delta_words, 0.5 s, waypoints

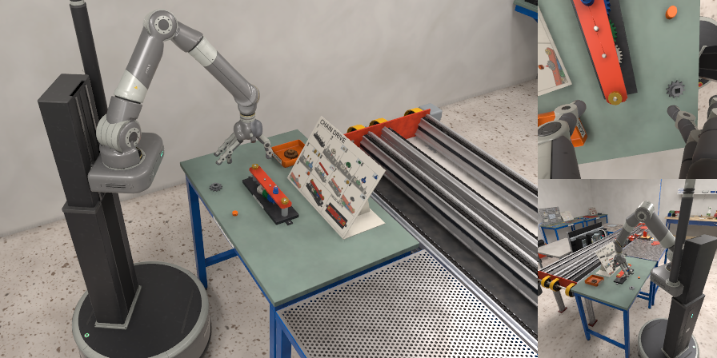R -81 1217 1766, 0 100 0, -98 0 -21, 137, tips 0 -81 176, 30 125 157, 0 78 178, -30 125 157. Base. Camera 1352, 0 60 80, 100 0 0

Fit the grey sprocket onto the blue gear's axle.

R left 47 down 6 near 12 ccw 6 close 33t500514500i500500500m500478500r500500500 B500500500
